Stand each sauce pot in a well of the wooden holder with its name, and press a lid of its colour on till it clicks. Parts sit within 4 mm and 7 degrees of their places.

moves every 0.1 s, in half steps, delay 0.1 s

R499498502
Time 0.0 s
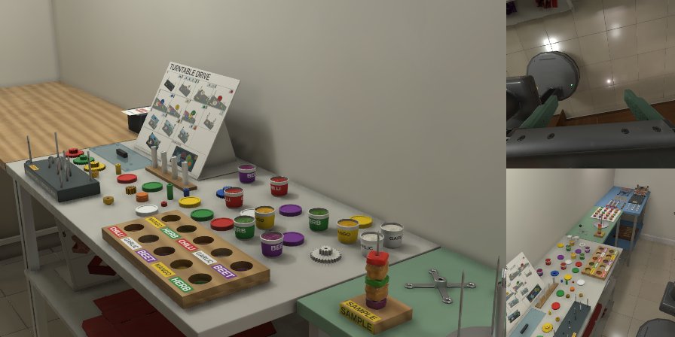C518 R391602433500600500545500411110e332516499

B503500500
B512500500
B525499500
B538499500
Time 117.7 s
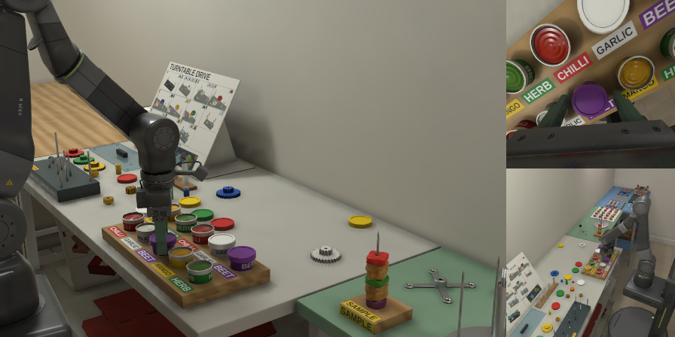C518 R451649576500600500510500400074e398517559

R524442543500502500500
R539454569
R551476586500502500500
R554494594500504500500
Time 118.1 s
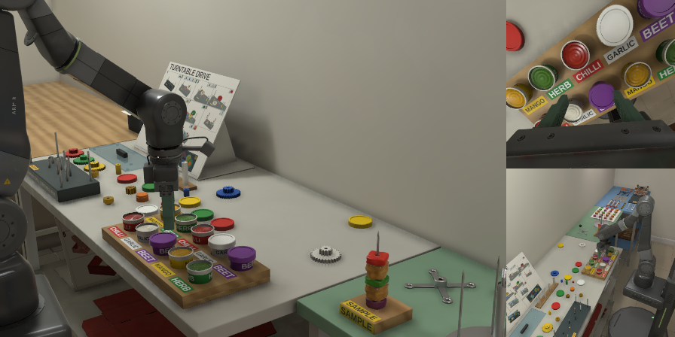C518 R455638584500600500509500400074e394516558

R554500594
R555500593501504498500
R555500593
R552510590501502498500
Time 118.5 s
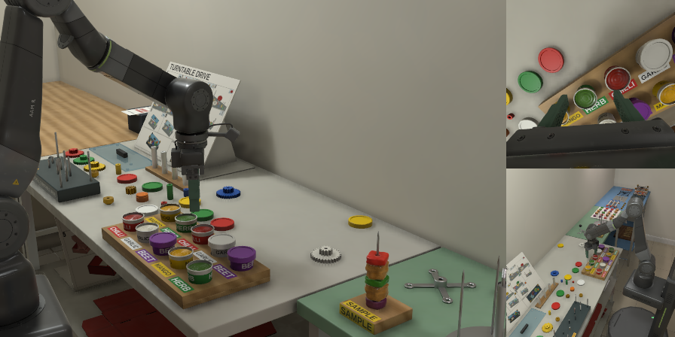C518 R467638605500600499506499400074e405521570

R547526584502502501500
R536540563502504501500
R520548535501502498500
R507538514
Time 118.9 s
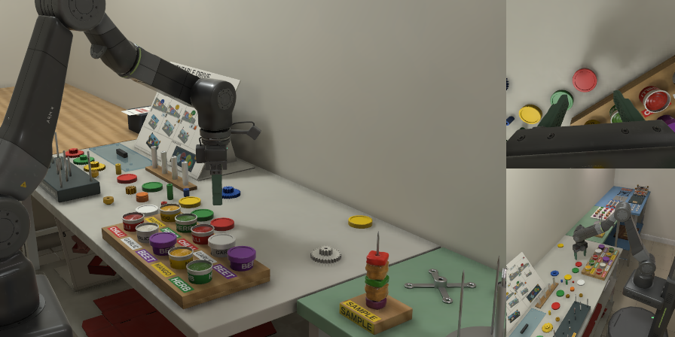C518 R478643622499600499504499400074e415529583

R500518503
hold
hold
hold
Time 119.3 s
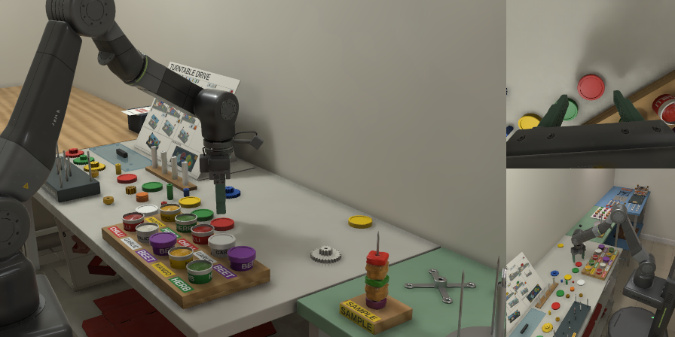C518 R479648624500600500504500400074e418531586

R500498497
hold
R498496496
hold
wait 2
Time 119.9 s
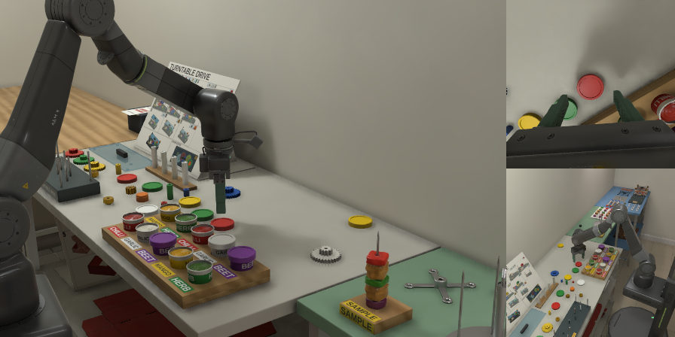C518 R479648624500600500504500400074e417531585

R501524498500502500500
R501546498
R501552498
R498540499
R497528497
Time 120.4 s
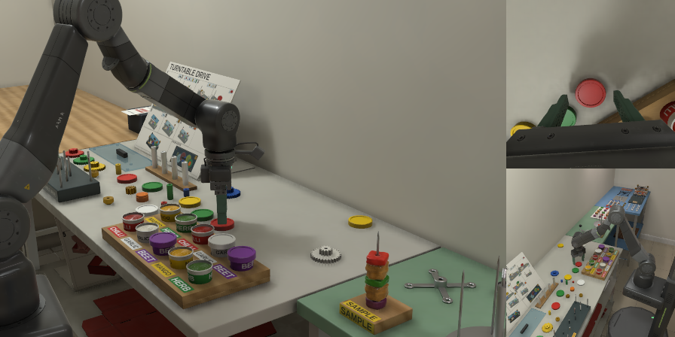C518 R479655624500600500503500400074e421534589

R497516497
R498506499
hold
hold
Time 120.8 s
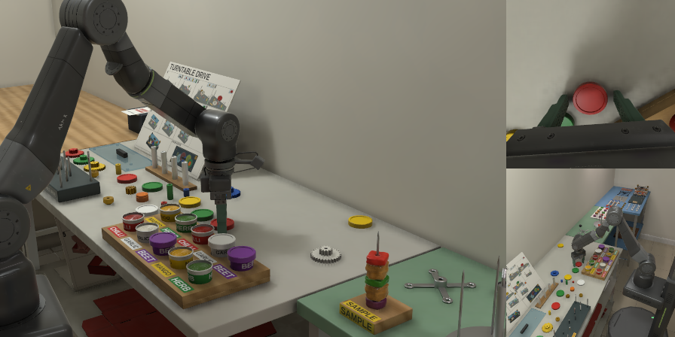C518 R479660624500600500503500400074e422536590

hold
R498500499500500500471
hold
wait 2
R500498497
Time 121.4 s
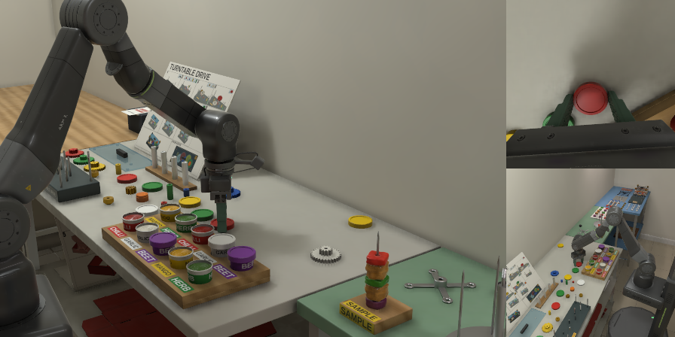C518 R479660624500600500503500400057e422536590

hold
R498494499
R498478499
R500458497
R497436487
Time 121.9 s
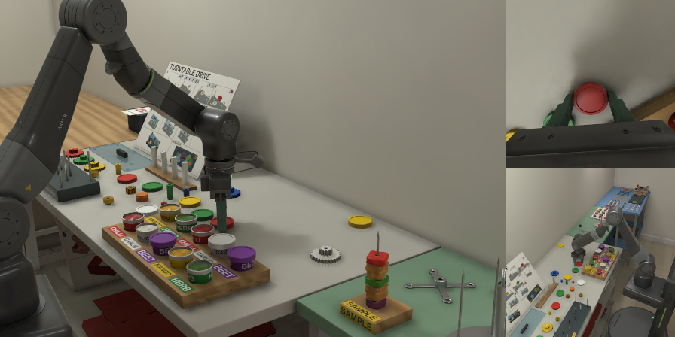C518 R479658624500600500503500400057e422535590

R494424476500504500500
R487428453500506500500
R481444429500506500500
R479466412502508501500
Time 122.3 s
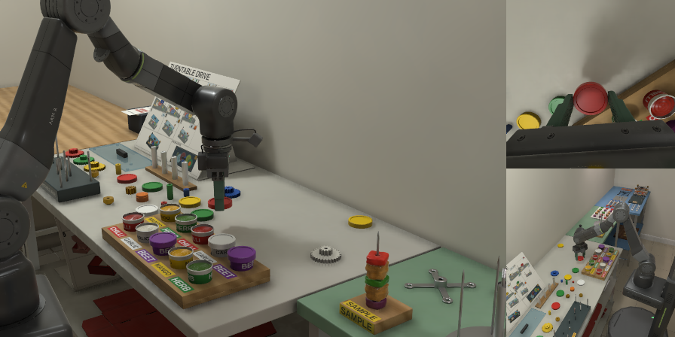C518 R478644619500600500501500400057e415528581

R479486407500508500500
R477496408500508500500
R476500413500508500500
R481504429
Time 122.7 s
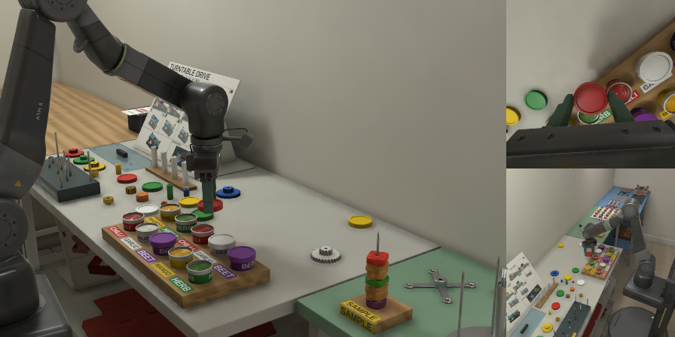C518 R473640600500600501495501400057e409522569

R487506450498504499500
R493504474
hold
hold
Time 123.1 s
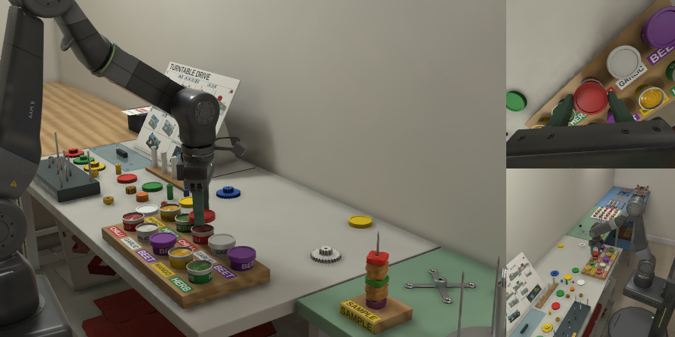C518 R470641589501600501492501400057e406520564

hold
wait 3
R499500502
hold
hold
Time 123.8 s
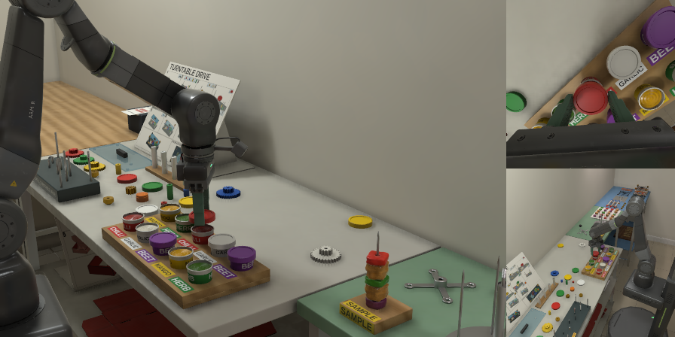C518 R470641589500600500492500400057e406520564

R498498499
R498500499
R497512497
R497526497499500502500
R498528499
R500522500
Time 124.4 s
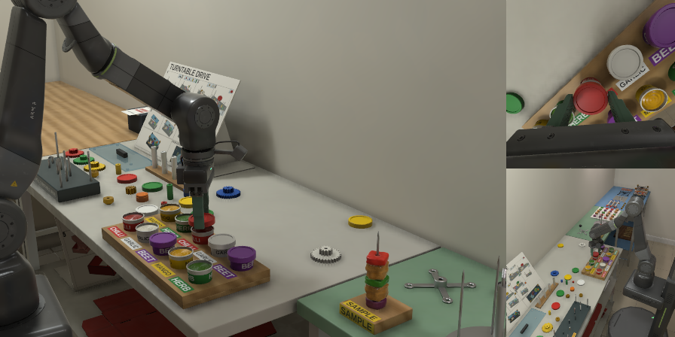C518 R470644589500600500492500400057e408521566

R498514499
R498510499
R498514499
R498518499
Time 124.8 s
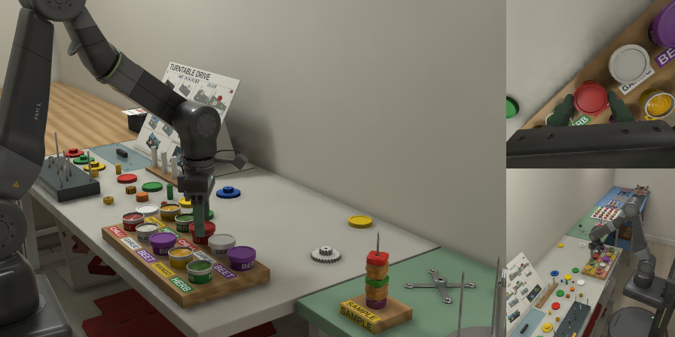C518 R470648589500600500492500400057e410522567

R498522499
R498528499
hold
hold
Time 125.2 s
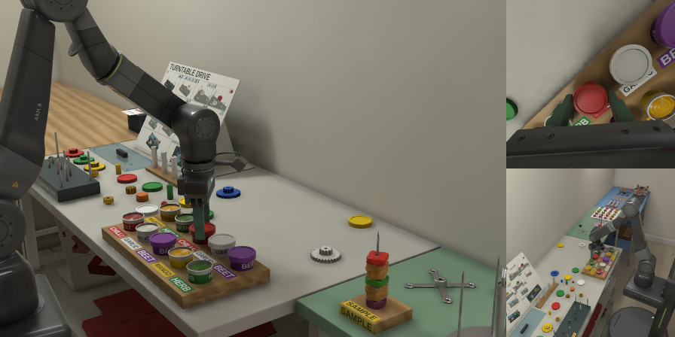C518 R470649589500600500492500400058e411522568

R498510499
R498504499
R498502499
hold
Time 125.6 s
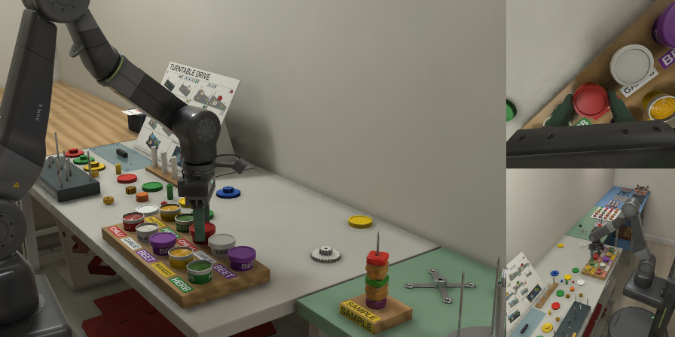C518 R470650589500600500492500400056e412523568

hold
R498502499500500500518
hold
hold
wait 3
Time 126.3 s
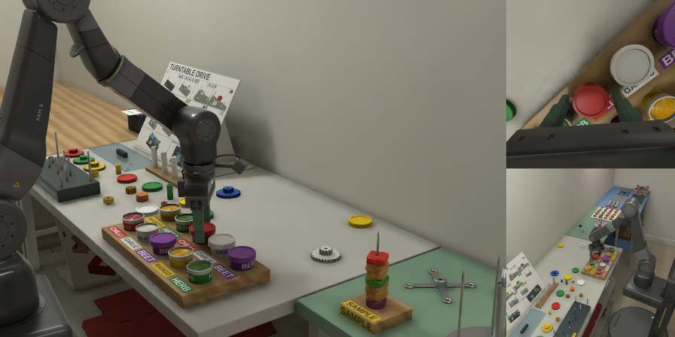C518 R470650589500600500492500400074e412523568

R498486499
R497462500
R486446517500494500500
R469442544500482500500
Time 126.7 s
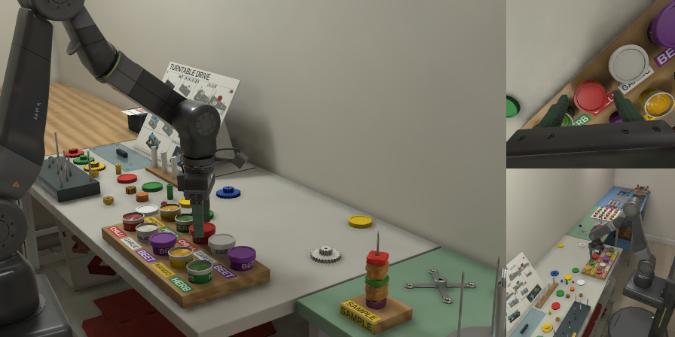C518 R470645589500600500492500400074e409522567

R451454571500472500500
R441476586500468500500
R438492594502468501500
R436500595502468501500
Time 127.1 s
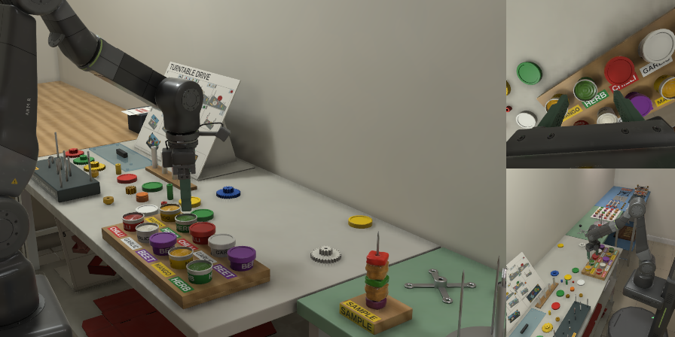C518 R460637605500600499513499401074e400519567

R436500595502468501500
R435500594502468501500
R436500593502468501500
R438502594500468500500
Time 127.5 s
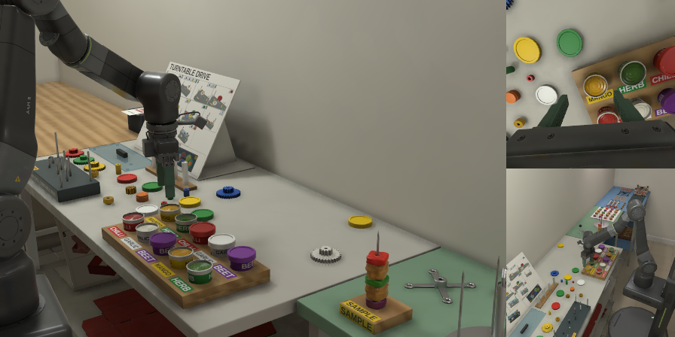C518 R446637625500600500536500407074e396520574

R439510592500468500500
R441524586502468501500
R455540567502472501500
R474550538502482501500
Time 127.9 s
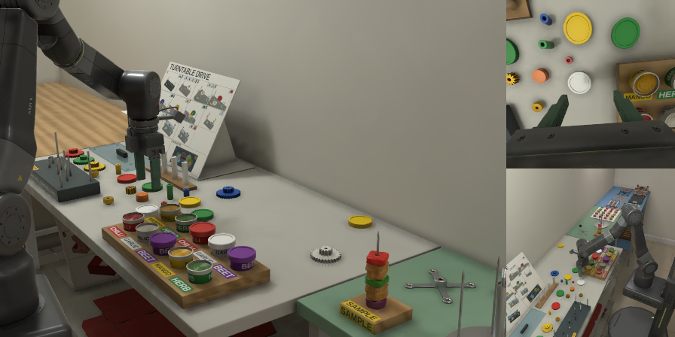C518 R433641644500600499556499417074e393523584

R488540514502490501500
R496520502
hold
hold
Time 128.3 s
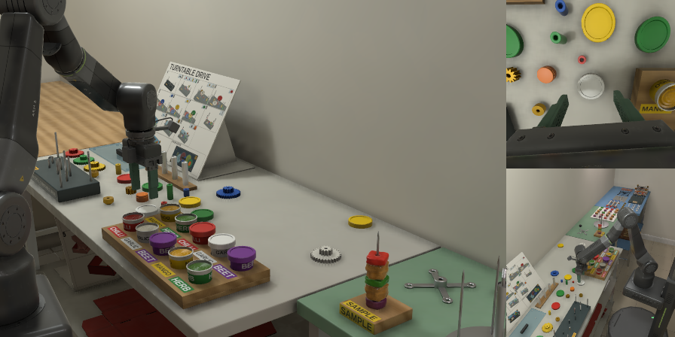C518 R431648648500600500562500422074e393526591

hold
hold
hold
R501498496
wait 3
R503522500
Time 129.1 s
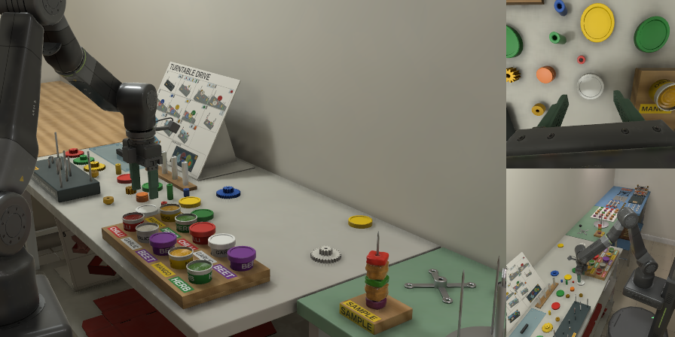C518 R431648648500600500562500421074e393526591

R504546501501500498500
R502552501
R498540499
R498528496
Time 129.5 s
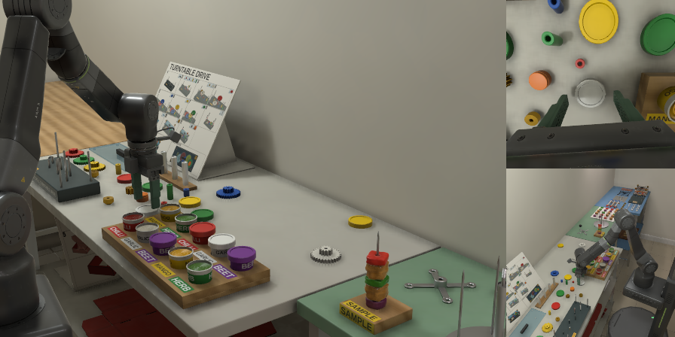C518 R432655648500600500562500421074e395529596

R500518497
hold
hold
hold
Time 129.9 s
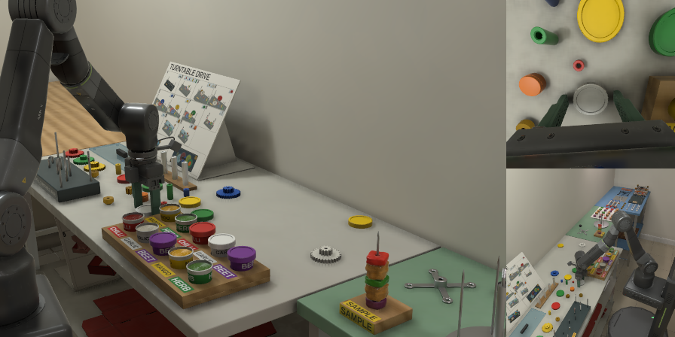C518 R432660648500600500562500421074e396531599

R500498497500500500471
hold
hold
hold
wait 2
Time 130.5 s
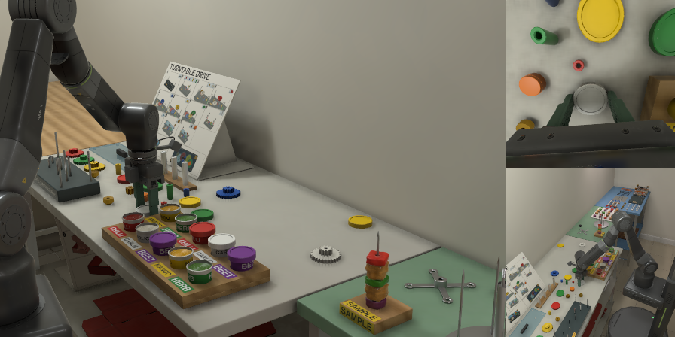C518 R432660648500600500562500421056e396531599

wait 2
R500486497
R500464497
R502438488500496500500
R503420471500488500500
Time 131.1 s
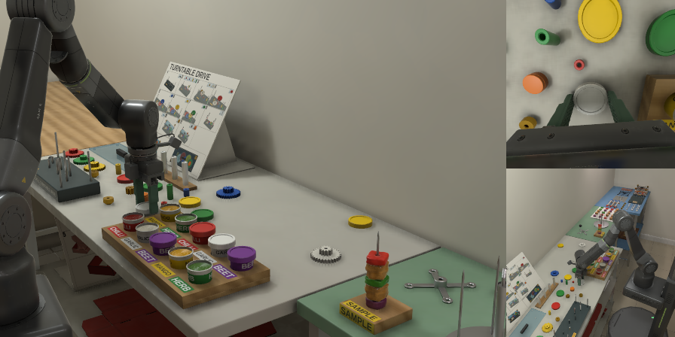C518 R432657648500600500562500421055e395530597

R508420447500480500500
R512440419500474500500
R515466401500470500500
R515486391500468500500
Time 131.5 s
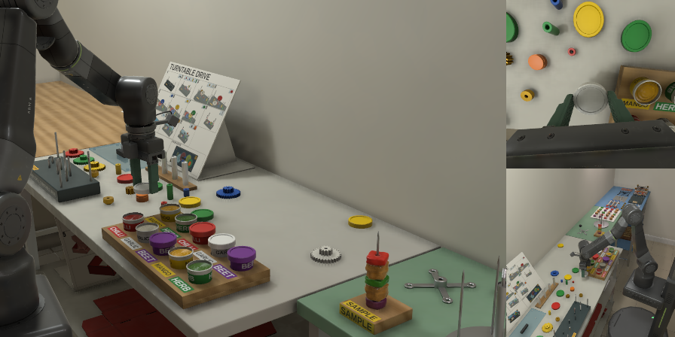C518 R433641638500600501572500430055e392522581

R517496389498468499500
R518498390498468499500
R518500390497468500500
R517500392500468500500
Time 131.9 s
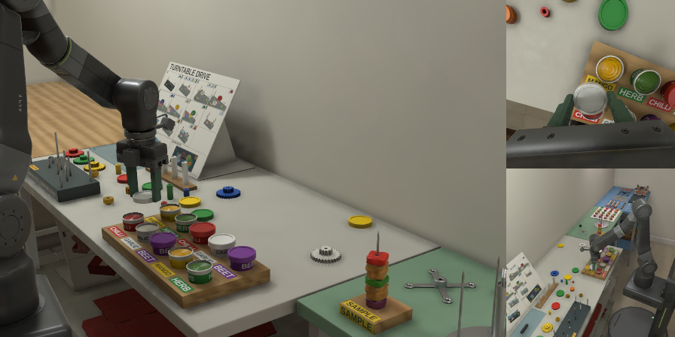C518 R437640615500600501586500450055e390517567

R514502405500472500500
R510504425498480499500
R507506454498488499500
R505504481498494499500
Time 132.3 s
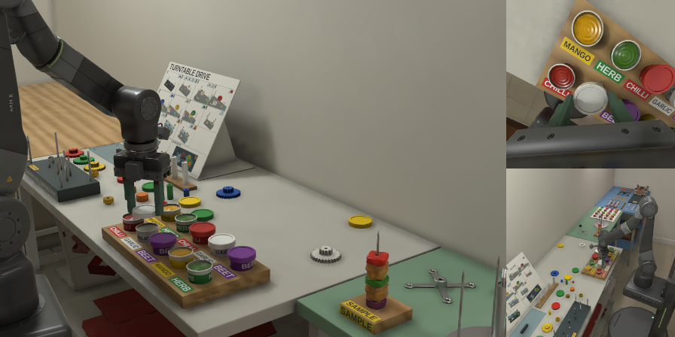C518 R440640595500600501595501468055e387515557

R501500496
hold
hold
R500500500
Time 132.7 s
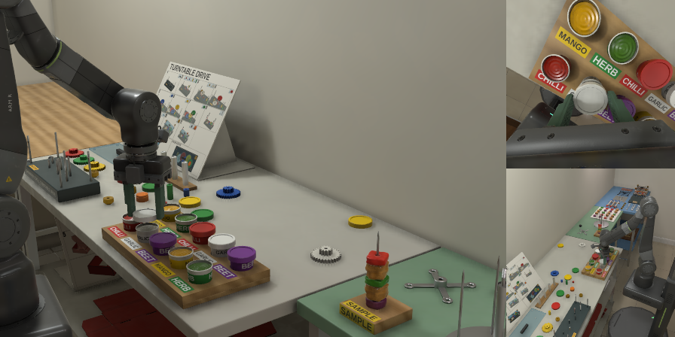C518 R441640592500600500596500470055e387515556

hold
R502502501
hold
hold
hold
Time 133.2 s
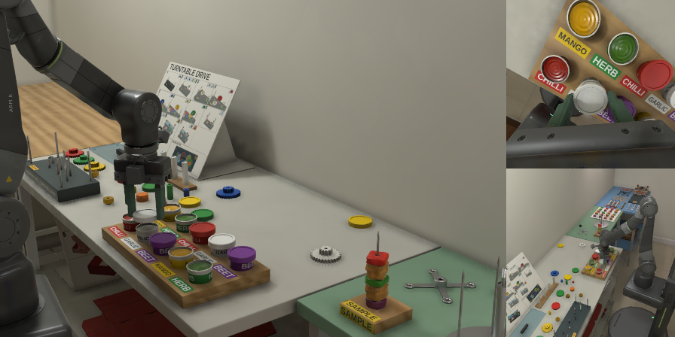C518 R441641592500600500595500470055e388515557

R498512499
R498526499
R500530500
R500524500
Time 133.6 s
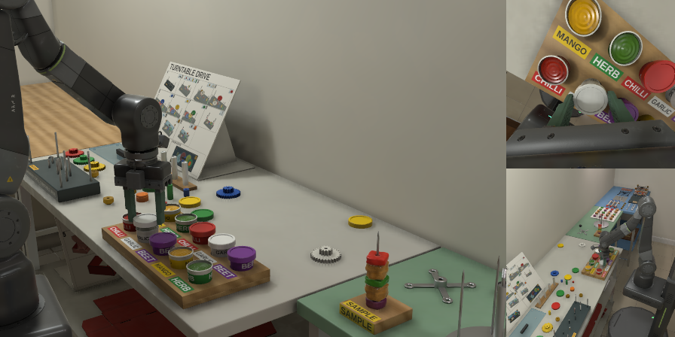C518 R441644592500600500595500470055e389516559

R500514500
R498510499
R498514499
R498520499
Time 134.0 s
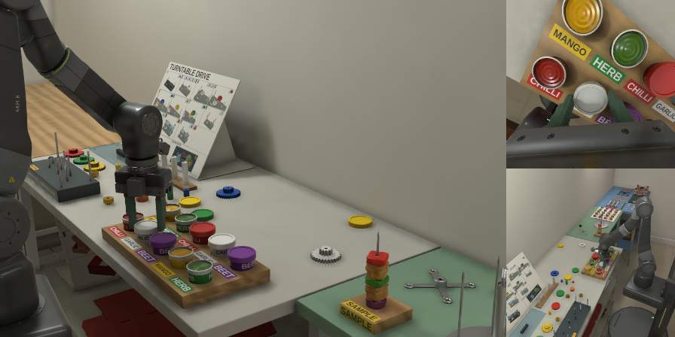C518 R441648592500600500595500470055e392516562

R498524499
R500530500
hold
hold
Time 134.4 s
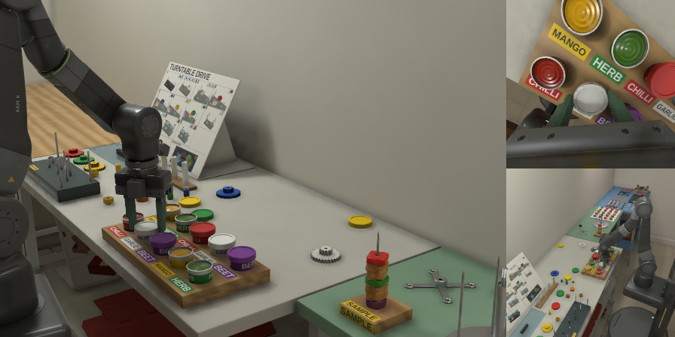C518 R441649592501600500595499470056e393516563

R498514499
R498508499
R498506499
hold
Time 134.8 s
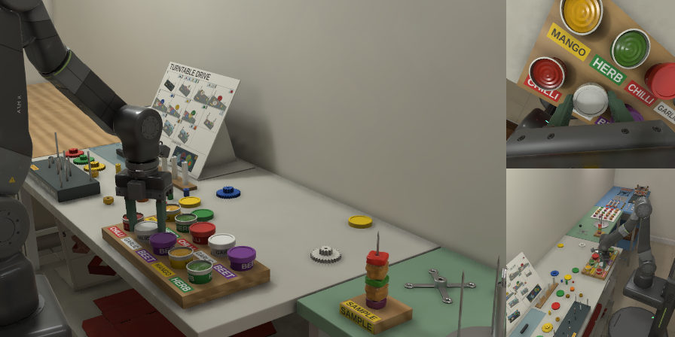C518 R441649592501600500595500470055e393517563

hold
R498506499499500502519
hold
hold
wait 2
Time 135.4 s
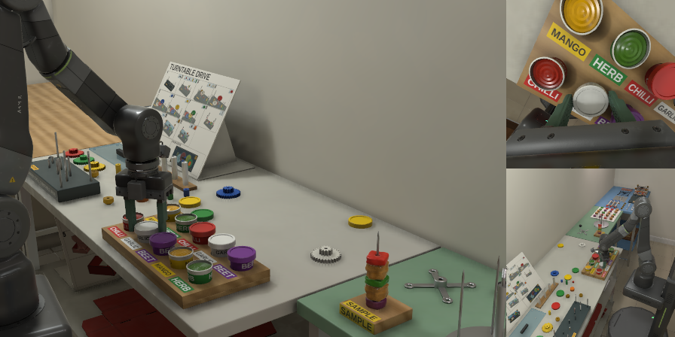C518 R441649592500600500595500470069e393517563

hold
R498488499
R500468500
R494450516500498500500
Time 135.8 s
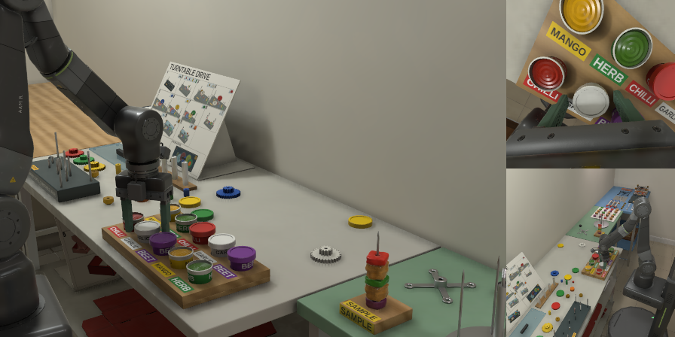C518 R441649592500600500595500470074e393517563

R487442544500494500500
R480454571500492500500
R474476590502490501500
R472492602502490501500
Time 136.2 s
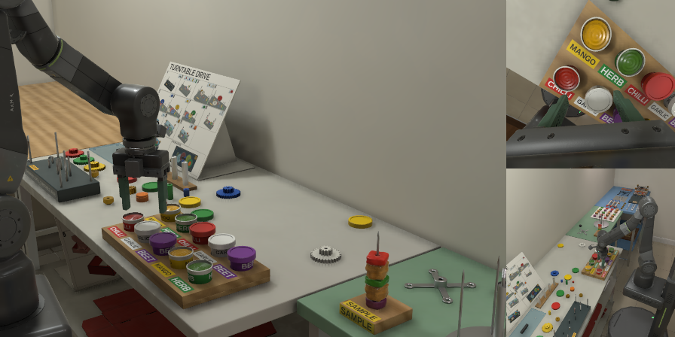C518 R438638601500600500596500474074e387515559

R471498603500490500500
R471500603500490500500
R470500602502490501500
R471500601502490501500
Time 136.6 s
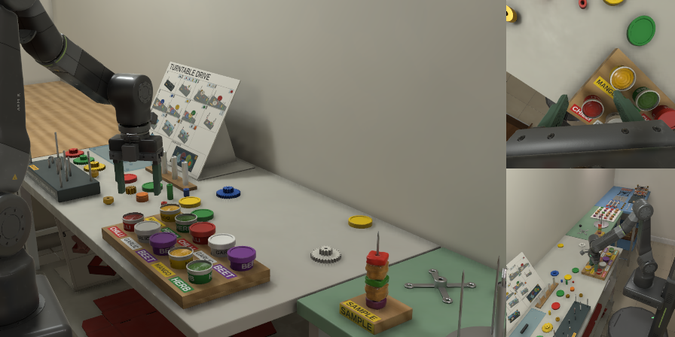C518 R432637623500600499598500481074e388518570

R471500601502490501500
R472500602502490501500
R471500603503488500500
R471500601501488498500
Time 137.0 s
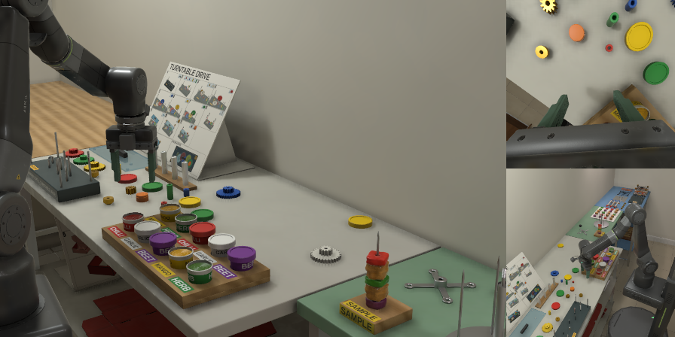C518 R426637645499600499599500488074e389522583

R471498601500490500500
R471498601502490501500
R471500601502490501500
R472500599502490501500
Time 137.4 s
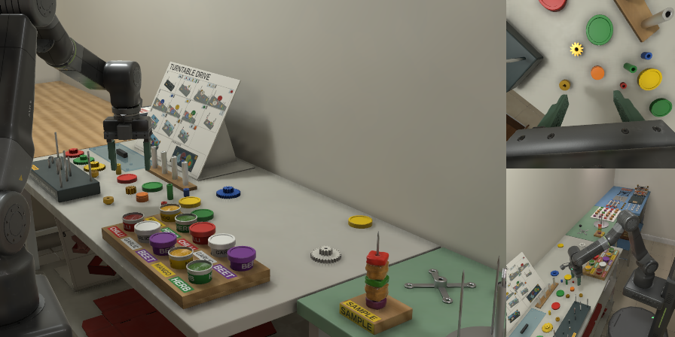C518 R420637668500600499600500496074e388528597

R472500599502490501500
R472498599501490498500
R469500599501490498500
R472510596502490501500
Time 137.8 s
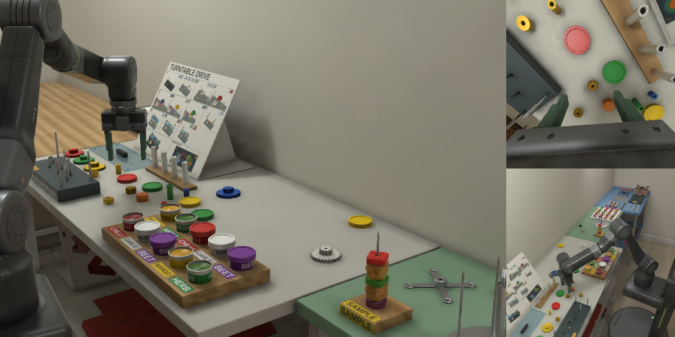C518 R414638690500600499600500504074e386538611

R474526588502490501500
R481540567500492500500
R488546537501494498500
R495536512
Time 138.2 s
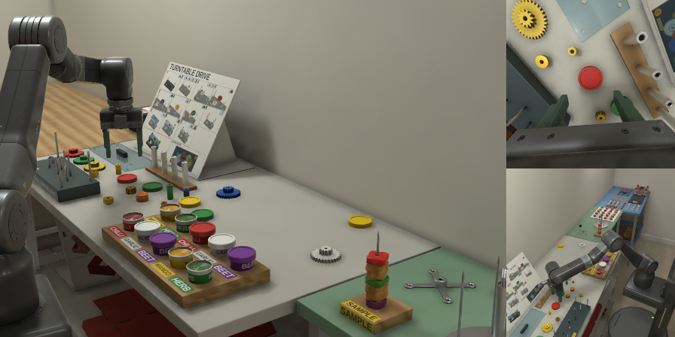C518 R408643709500600499599500511074e384552626

R500514500
R500500497502500501500
R500498497
hold
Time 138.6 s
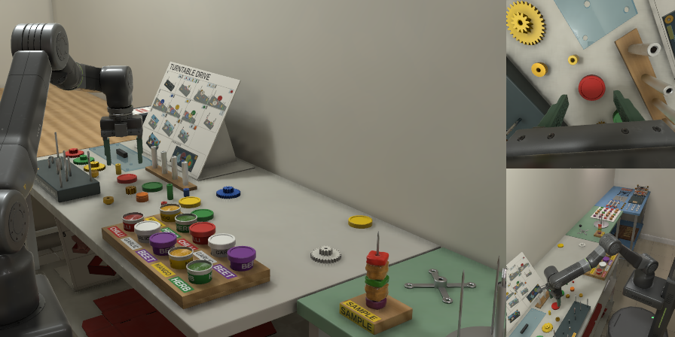C518 R408648711500600500599500512074e384554628

hold
hold
R498496496
hold
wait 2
